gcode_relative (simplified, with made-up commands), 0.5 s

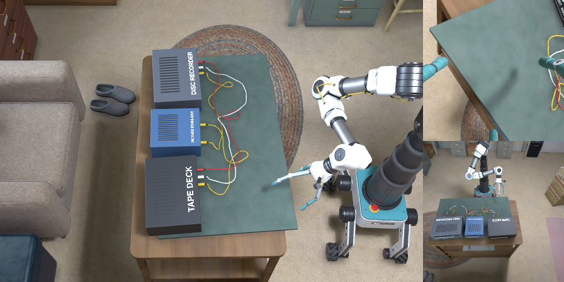R 228 -544 80, 5 -53 -85, -82 -51 27, 160, tips 0 -86 199, 74 43 199, -75 43 200. Base. Camera 1024 -862 1785, -50 0 -86, -4 100 2

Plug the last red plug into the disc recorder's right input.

G91 G1 X0.5 Y-1.6 Z-11.4 A0.0 B0.0 C0.5 S159.7
